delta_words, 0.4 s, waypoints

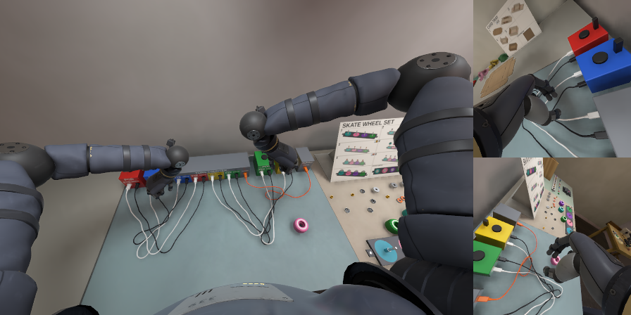R 151 448 333, 1 100 5, 99 0 -11, 25, tips 15 27 125, 24 67 125, 6 67 125, -10 41 66, -22 40 59. L -298 585 316, -1 100 3, 94 0 34, 26, tips 15 -26 124, 24 -67 125, 7 -67 125, -10 -40 66, -22 -40 60. Base. Head -7 50. Camera 680, 0 77 64, 100 0 0

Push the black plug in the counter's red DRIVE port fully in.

R right 0 open 1t500500500i500501500r500500500l500500500 L right 130 down 13 away 28 tipaway 1 cw 1 open 1t500500501i500500500m500500501l500500499 B500500500
